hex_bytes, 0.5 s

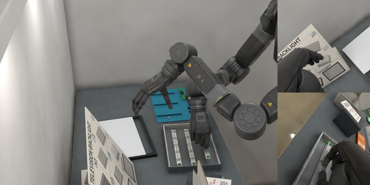R 198 996 1464, 0 100 3, 3 3 -100, 3, tips 17 33 107, 19 58 108, 6 44 65, -10 42 58, -21 41 53. L 11 774 1381, 0 100 0, 100 0 9, 96, tips 15 12 123, 21 -106 124, 4 -106 125, -13 -107 122, -28 -104 102. Base. Camera 1827, -2 46 89, 100 5 0

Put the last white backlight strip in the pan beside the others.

80684D89E7E380C833FFF800800800800800800800800800800800800800800800800800800800800800000800800800800800800800800800800800800800800800800800800
